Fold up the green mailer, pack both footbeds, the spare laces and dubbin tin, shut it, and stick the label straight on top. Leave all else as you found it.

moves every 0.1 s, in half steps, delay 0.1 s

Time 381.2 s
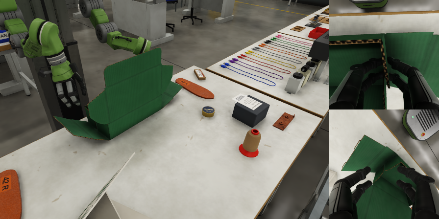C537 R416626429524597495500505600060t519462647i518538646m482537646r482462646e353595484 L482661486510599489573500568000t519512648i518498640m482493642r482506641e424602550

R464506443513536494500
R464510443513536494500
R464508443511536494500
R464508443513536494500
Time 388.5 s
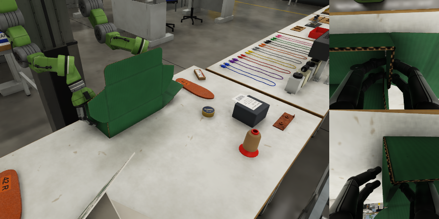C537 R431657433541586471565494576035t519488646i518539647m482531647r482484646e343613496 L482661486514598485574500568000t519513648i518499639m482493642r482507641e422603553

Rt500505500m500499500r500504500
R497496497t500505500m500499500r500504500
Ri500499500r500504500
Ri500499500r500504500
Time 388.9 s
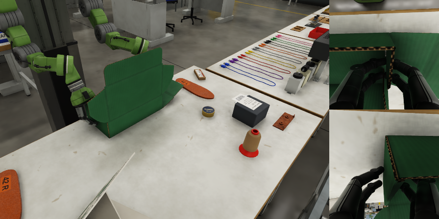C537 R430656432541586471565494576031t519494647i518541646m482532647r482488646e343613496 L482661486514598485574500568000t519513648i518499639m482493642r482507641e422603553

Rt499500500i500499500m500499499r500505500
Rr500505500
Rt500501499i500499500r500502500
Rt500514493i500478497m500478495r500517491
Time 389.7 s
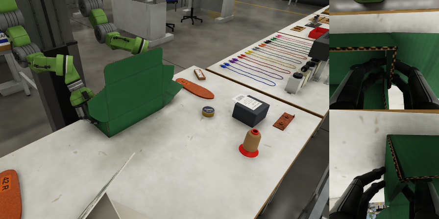C537 R430656432541586471566494575013t518500644i518529645m482525645r482499644e343613496 L482661486514598485574500568000t519513648i518499639m482493642r482507641e422603553

R502488518t500523482i500472488m500462479r500532473
R505490513502502499500 L497508503500500500500
R504494507i500471487
hold
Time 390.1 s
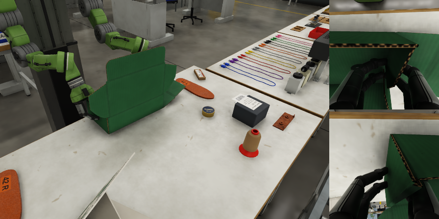C537 R429654435540586470567495574002t518504642i518522643m482521644r482503641e342613497 L482661486515598485573499568000t519514649i518501638m482493642r482507641e422604553

R501500504
R501504504
R501506504i500470486m500460478r500531474
hold
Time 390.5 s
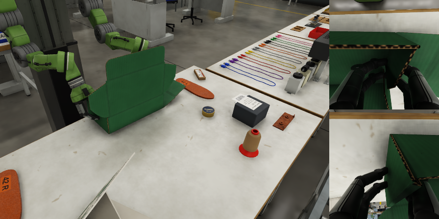C537 R430655435540587470567494574003t518504642i518522644m482521644r482503641e342613497 L482661486515598485573499568000t519514649i518501638m482493642r482507641e422604553

hold
R503500503 Lm500514492r500485492
R501502497499500498500t500518487i500477491m500467483r500525482 Lt500496499i500505498m500507497r500493497
R499502490499498498500t500513492i500486495m500475489r500517489 Lt500501500i500500501m500500501r500499500
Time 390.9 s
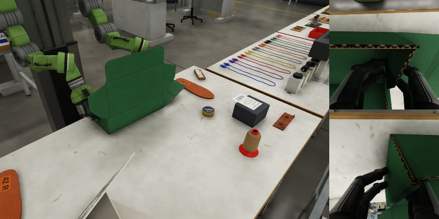C537 R430655435540586470567494574003t518504642i518522644m482521644r482503641e342613497 L482661486515598485573499568000t519514649i518501638m482493642r482507641e422604553

R495502485500498500500t500508496i500494499m500483494r500510495 Li500499500m500499500r500501500
R494502481500498500500t500505498i500498500m500487496r500506497 L496506501t500501500i500498500m500498500r500501500
R492502482500498500500t500503499i500501501m500490497r500503499 Lt500502500i500498500r500502500
R493502485500498500500t500502499i501502500m501491497r501502499 L499500503t500505500i500497500m500497500r500503500
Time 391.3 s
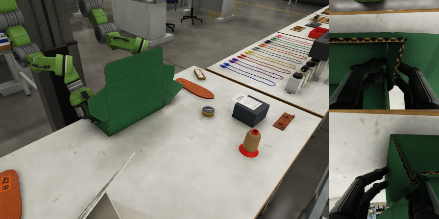C537 R429656432541586471565494576005t519503643i518525645m482523645r482502642e343613497 L482661486515598485573499568000t519514648i518498639m482491642r482509642e422604553

R495500491t499501500i501503500m501493498r501500500 L499468503t500508500i500497500m500497500r500503500
Rt499500500i501503500m501494498r501499501 L499434503t500508501m500498500r500502500
Ri500501501m501495499 L498410501t500505500i500496503m500498502r500503502
Rt500504499i500497500m501492498r501503500 L496410499500502500500t500500499i500492505m500497503r500504503
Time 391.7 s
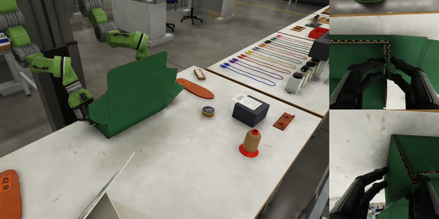C537 R429657430541586471565494576010t518502644i518528645m482523645r482500644e343613496 L482652486515598485573499568010t518521648i518495639m482488642r482512642e422602553

Rm501493499 L487426487500510500500t500497499i500491506m500496503r500504504
Rt500503500i500499500m501495499r501503500 L476446474500520500500t500496499i500491504m500496502r500503503
Ri500498499m501493498r501503499 L468464462500530500500i500494503m500497501r500502502
Rm501493498 L464476455500536500500
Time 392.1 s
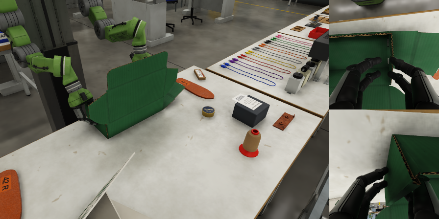C537 R429657430541586471565494576007t518503645i518526645m482523645r482501645e343613496 L478639483514598483580499561018t518519647i518485645m482484646r482517646e423597551

L459480453500538500500i500498501m500498501
Ri500499500m501494498 L459480453497536499500r500501500
Rm501494498 L459480453497536499500i500499500
Rm501494498 L459480453497538499500
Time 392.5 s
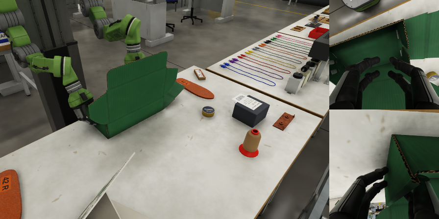C537 R429657430541586471565494576007t518503645i518526645m482523645r482501645e343613496 L470635473510597480592499538019t518518647i518483646m482482647r482517646e423595547

Rm501494498 L459482453497538499500i500499500
Rm501494498 L460484452497536497500
Rm501494498 L460490450497536497500
Rm501494498 L462496450494536496500
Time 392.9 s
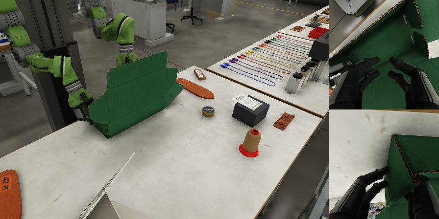C537 R429657430541586471565494576007t518503645i518526645m482523645r482501645e343613496 L462631462506597477599497513020t518518647i518482647m482482647r482518646e423594542

Rm501494498 L462504450494536496500
Rm501494498 L462506450494536496500
Rt500501499m501494498r500502499 L462508450494538496500
Ri500498499m501494498 L462508450494538496500
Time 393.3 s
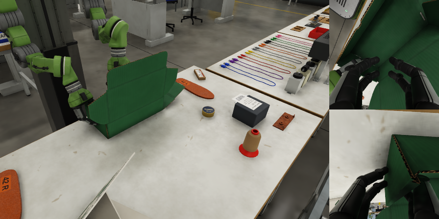C537 R429657430541586471565494576007t518503645i518526645m482523645r482501645e343613496 L455632451502596473599494487020t518518647i518482647m482482647r482518646e422593536

Rm501494498 L462508450494536496500
Rt500501500i500500499m501496499r500501500 L464508449494536496500
Rt500500501i500502500m501498499r501500500 L462508450494536494500
L462508450491536492500
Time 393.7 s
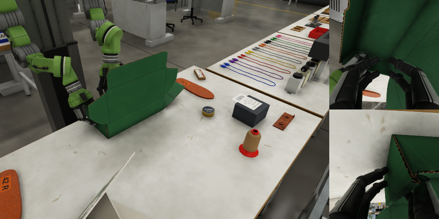C537 R429657430541586471565494576008t518503645i518527645m482523645r482501645e343613496 L447634440497595470592490461020t518518647i518482647m482482647r482518646e422592530

Ri500502501m501497499 L461508448491534492500
Rt500501499i500500501m501494499r500503499 L464510449492534494500e495500468
Re500492500 L464508449492536494500e499504479
L465508453492534494500e495496466
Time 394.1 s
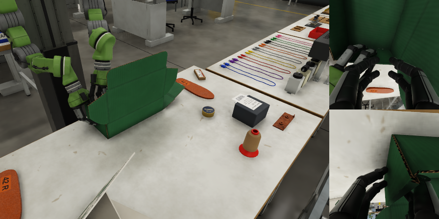C537 R429657430541586471565494576010t518503646i518528645m482523645r482501645e343613496 L440637429494594466579484441020t518518647i518482647m482482647r482518646e421591523

Rr500502500 L476500468494522496500e496490476
Le499498490
hold
hold
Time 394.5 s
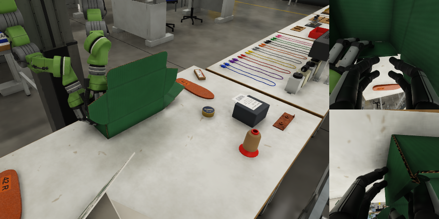C537 R428657430541586471565494576009t518502645i518528646m482523646r482501645e343612496 L436637423492593465570480431020t518518647i518482647m482482647r482518646e420591519

hold
hold
L499496504
hold
L499496504
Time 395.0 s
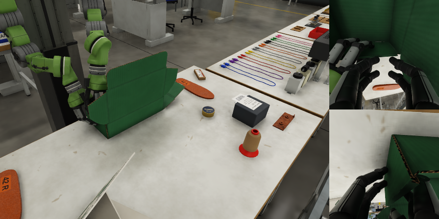C537 R428657430541586471565494576009t518502645i518528646m482523646r482501646e343612496 L436637423492593465570480431020t518518647i518482647m482482647r482518646e420591519

hold
hold
L499500504499504498500t500498499i500501500m500501500r500499500
L498502505497508499500t500494499i500505500m500505500r500496500
L497506503t500494500
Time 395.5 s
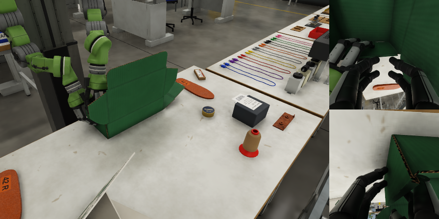C537 R428657430541586471565494576009t518502645i518528646m482523646r482501646e343612496 L436637424492593464569480431020t518518647i518482647m482482647r482518646e420591519

L499510503i500505500m500505500r500495500
L501514502t500496500i500505500m500506500r500495500
L499516503t500495500i500505500m500505500r500495500
L499518503t500495500i500505500m500506500r500495500
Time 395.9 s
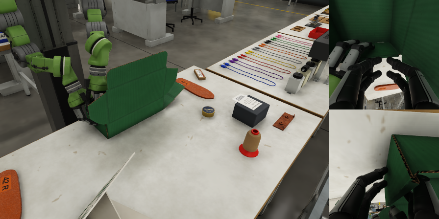C537 R428657430541586471565494576009t518502645i518528646m482523646r482501646e343612496 L435639424491593464567479429008t518512647i518488647m482488647r482513646e420592520

L499524504t500495500i500504500m500506500r500495500
L501532504t500496500i500503501r500495500
Ri500499500r500504498 L501542502r500495500
Rt500502499i500498499m501495498r500505497 L499552503i500501502
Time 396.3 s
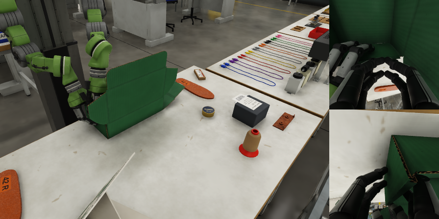C537 R428656430541586471565494576010t518502645i518528646m482523646r482500646e343612496 L435641424492592463567478430000t518507647i518495645m482494647r482508647e420593520

Rt500503498i500497499m501494498r500507496 L499562503
L499568504t501493497i500505498m500512494r500489495
L499572504t501480489i500522487m500531481r500471482
Rt500503499 L499574504t501470480i500537473m500544465r500458466
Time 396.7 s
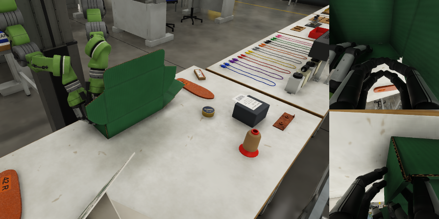C537 R428656431541586471565495576008t518502645i518526645m482521645r482499646e343612496 L436642423493592461567475430000t517506646i518495644m482494648r482506647e420593520

L496572508508502506500t502468477i500540468m500546459r500455460
Rr500508496 Lt502469479i500540469m500545460r500455461
Ri500498500
Rt500507497i500493499m500491497r500513493 L494564508t502470481i500539471m500544462r500456463
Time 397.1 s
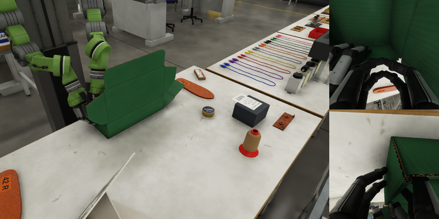C537 R428656431541586471565495576007t518502646i518525645m482521645r482499646e343612496 L436642423494592461567474430000t516504643i518495642m482496646r482505646e420593520

Rt500517490i500478492m500476490r500527482 L495538510t502482489i500527483m500531476r500469477
Rt500527480i500463481m500461478r500539466 L498508511t501508500i500497499m500499495r500500495
Rt500528478i500459478m500457474r500540463 L503478514t501526502i500474504m500474500r500525500
Rt500526479i500459478m500456474r500539465 L513452521502498506500t501526502i500470504m500472501r500528501
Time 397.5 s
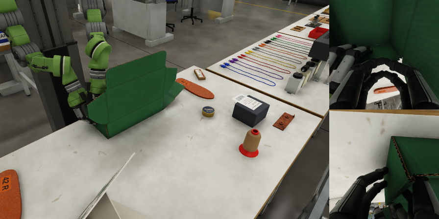C537 R428656431541586471565494576003t518505644i518524644m482521645r482502645e343612496 L436642424493593463567477429000t517507644i518497642m482495645r482505645e420593520

Rm500456473r500538466 L529444543500488506500t501520502i500470504
L543460572503476509500i500487501m500488501r500512501
L555476587504468511500
L561482591504464511500
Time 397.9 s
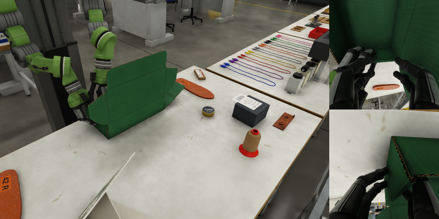C537 R429657430542586471565494576003t518505644i518524644m482521645r482503644e343612496 L441634431492593464573481435050t518532646i518466646m482469646r482532646e421593525

Rt500521485i500466483m500462480r500532474 L563486591505464513500i500501500
Rt500517489i500472488m500468485r500527480 L562486589505466513500
L564486588504466511500
L566484587506464511500
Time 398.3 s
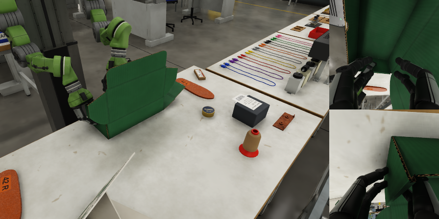C537 R429656430541586471565494576003t518505644i518524644m482522645r482503644e343612496 L454631450493593464588489455050t518533646i518466646m482467647r482533646e424596537

L569484584506464511500
L572486581504464511500
L575486578504464511500
L575486578504464511500
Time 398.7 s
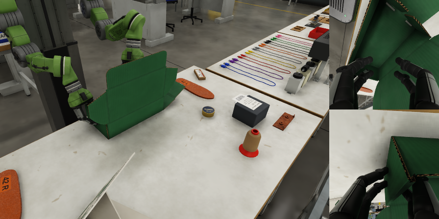C537 R429656430541586471565494576003t518505644i518524644m482522645r482502644e343612496 L467628467495593464597497478050t518533646i518467646m482467647r482533646e426596546

L576486580504464511500
L573488579504464511500
L573486579504466511500
L573488577504466511500
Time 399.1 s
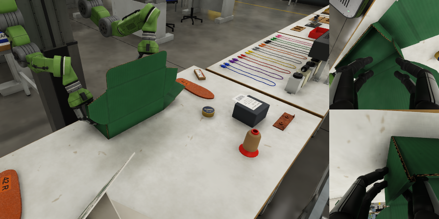C537 R429656430541586471565494576003t518505644i518524644m482521645r482502644e343612496 L483625482496593465600506503050t518533646i518467646m482467647r482533646e430593551

L576496575503464509500
L578506573503464509500
Rt500517489i500471487r500527480 L578512573503464509500
L577516571503464509500
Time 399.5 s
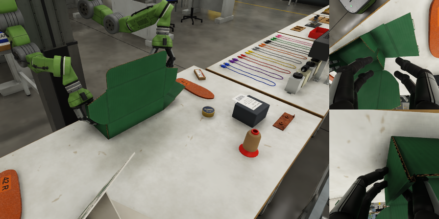C537 R429656430541586471565494576003t518505644i518524644m482521645r482502644e343612496 L499624498497594465595514528050t518533646i518467646m482467647r482533646e437590555

L577518571503466509500
L579518570503466509500
L573522564503466509500
L564530557503468508500
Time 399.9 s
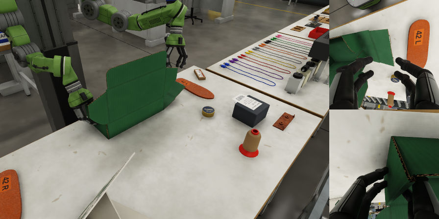C537 R429656430541586471565494576003t518504644i518524644m482521645r482502644e343612496 L515628512497594466584521550050t518533646i518467646m482467647r482533646e446587558

L540556537504480507500
L516580516509492508500
L501596502511498507500
L497590499511500507500
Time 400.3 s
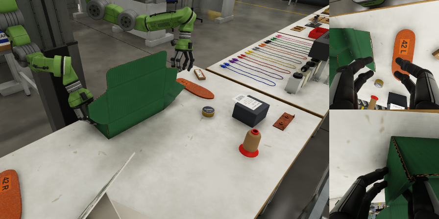C537 R429656430541586471565494576003t518505644i518524644m482521645r482502644e343612496 L524639521495595469574524563050t518533646i518467646m482467647r482533646e453588560

L495560498
L497522497
hold
Rt500516490i500470486r500527481
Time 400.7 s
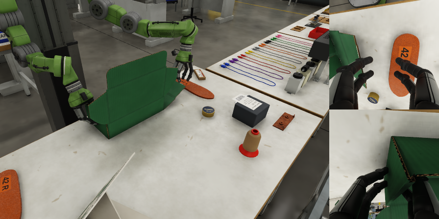C537 R429656430541586471565494576003t518505644i518524644m482521645r482502644e343612496 L525652521491596474573524564050t518533646i518467646m482467647r482533646e455590558

hold
hold
R496500499 L495498498
hold
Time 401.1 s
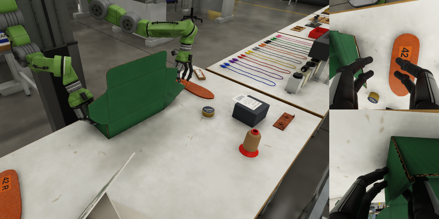C537 R429656430541586471565494576003t518504645i518524644m482521645r482502645e343612496 L524652521492596474573524564050t518533646i518467646m482467647r482533646e455590558

R496502499 L495498498
R496502499
Rt500518488i500468484m500466483r500529479
Rt500521486i500464481m500462480r500532475
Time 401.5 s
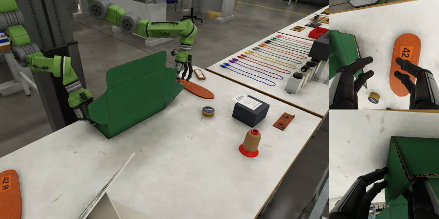C537 R428656430541586471565494576003t518504645i518524644m482521645r482502645e343612496 L524652520492596474573524564050t518533646i518467646m482467647r482533646e455590558

Rt500525481i500458474m500456473r500537467 L497502499499500503500
Rm500456474 L492510496494500506500
Rr500537468 L489514493491502510500
Ri500459475 L486510490491502510500
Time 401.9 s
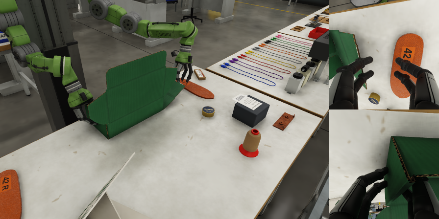C537 R428657430541586471565494576003t518505644i518523644m482521645r482502644e343612496 L523654520489595471572528563050t518533646i518467646m482467647r482533646e456590558

L485498488492500507500
L483488489497500503500
L483478487i500496501
L482472483i500495501m500498500
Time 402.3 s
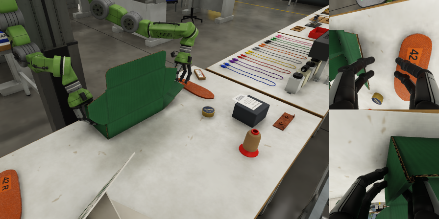C537 R428656430541586471565495576003t518504644i518523644m482521645r482502644e343612496 L521652518485593467571533562046t518533646i518471646m482469646r482533646e456589559

L476468481i500493501m500497500
L473468477502500499500i500492501
L467470471503500497500i500491501m500496500
L455476462505500496500i500490502m500495501e466512486
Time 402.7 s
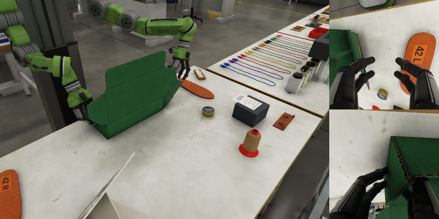C537 R428656430541586471565495576003t518504644i518523644m482521645r482502644e343612496 L518645515485593468572533562045t518533646i518472646m482469646r482533646e454588558

L446482453505498496500i500489502
L445480451i500490501m500496501
L448472454503500497500m500501500
L452470457i500497500
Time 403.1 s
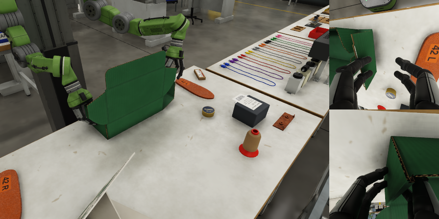C537 R428657430541586471565494576003t518504644i518523644m482521645r482502644e343613496 L509640506488594470572530563054t518533646i518463647m482465647r482533646e447590555

L452472459
L452476459497500503500i500502500
L454480459496500506500i500503500
L457486460496502506500i500503500
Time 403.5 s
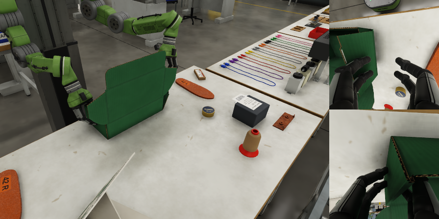C537 R428656430541586471565494576003t518504644i518523644m482521645r482502644e343613496 L500635497487594469572530563055t518533646i518462647m482466647r482533646e441589553

L460492463495502504500i500503500
L463500466495500504500i500503500
L464506470495500504500
L467512471498500505500i500501499
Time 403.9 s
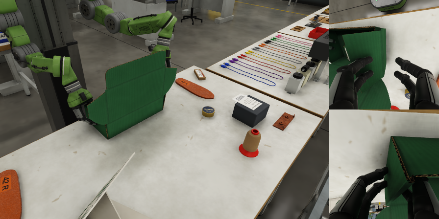C537 R428656430541586471565494576003t518504644i518523644m482521645r482502644e343613496 L492634490484593467571534561050t518533646i518467647m482466647r482533646e438589552

L468516475497502503500
L470520474
Rt500524482i500459474m500457474r500537469 L473526477498500501500
L479530482499500503500i500497501
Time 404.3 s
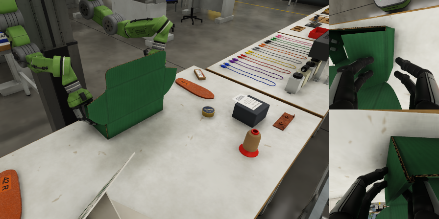C537 R428656430541586471565494576003t518504644i518523644m482521645r482502644e343613496 L486638484482592465571536560047t518533646i518470645m482466647r482533646e435590551

L483528489
L486524496i500494502
L489520499502498495500i500494502
L492516501508498491500i500495502
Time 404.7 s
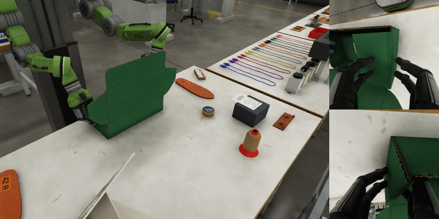C537 R428657430541586471565494576003t518504644i518523644m482521645r482502644e343613496 L483643482481592465571538560049t518533646i518468646m482466647r482533646e434593550

L493516498512496485500
L495516498517496482500
L495520498520496478500i500499500
L496524495520496478500i500500499
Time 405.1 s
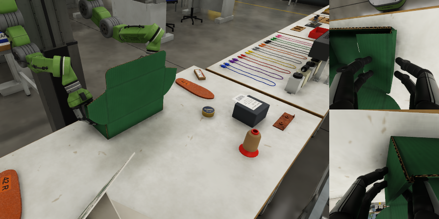C537 R428656430541586471565494576003t518504644i518523644m482521645r482502644e343613496 L482646482491596474573524564053t518533646i518464648m482466647r482533646e431594550

L494528496519496476500i500501499
L496530495519496476500i500502499
L497528497516496480500i500503500
L497516499509498489500i500503500
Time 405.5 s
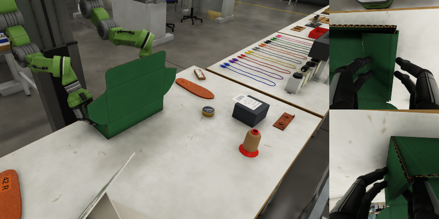C537 R428657430541586471565494576003t518504644i518523644m482521645r482502644e343613496 L482652481507599487573504569053t518533646i518464646m482466647r482533646e428596547

Li500504500
hold
hold
L500504506494500494500t500496500i500501500m500505500r500496500
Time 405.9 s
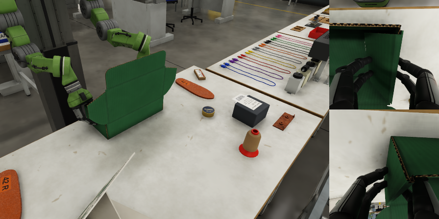C537 R428657430541586471565494576003t518504644i518523644m482521645r482502644e343613496 L482653481510599490572500569052t518533646i518465646m482466647r482533646e427597546

L499508509486500490500i500500501r500495500
L498510511483502487500t500495500i500499500m500505500r500495500
L498510511481502487500t500495500m500506500r500495500
L499512511481502487500t500495500i500501500m500501500r500495500
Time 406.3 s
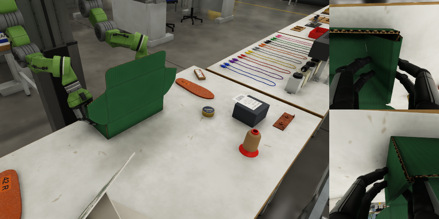C537 R428657430541586471565494576003t518504644i518523644m482521645r482502644e343613496 L482655482516597481573501569048t518528646i518464647m482471647r482528647e423600551

L500512513481502487500t500496500i500501500r500495500
Rt500524483i500458473r500536470 L499512511481502487500t500496500i500501500r500495500
L499512511481500487500t500496500i500501500r500495500
L499506511481500487500t500496500i500501500r500495500
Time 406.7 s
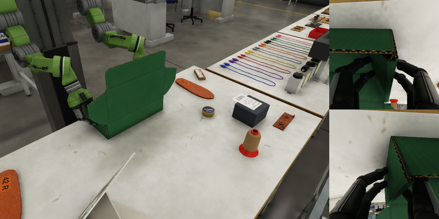C537 R428657430541586471565494576003t518504645i518523644m482521645r482502644e343613496 L482657483524592468574504568043t518523646i518463647m482471647r482522646e417605559

L500502513483502487500t500496500i500501500r500495500
L501498510489502491500t500496500i500501500r500495500
L503498508t500496500i500501500r500495500
L504496505t500496500i500501500r500495500
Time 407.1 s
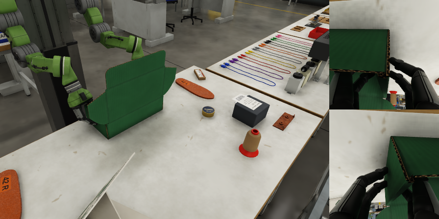C537 R428656430541586471565494576003t518504645i518523644m482521645r482502644e343613496 L483657485529587459574506567040t518518646i518462647m482471647r482517647e411607566

L504496505t500496500i500501500r500495500
L504496507t500496501i500501500r500495500
L504496505t500496501i500501500r500494500
Lt500495500i500500499r500494499
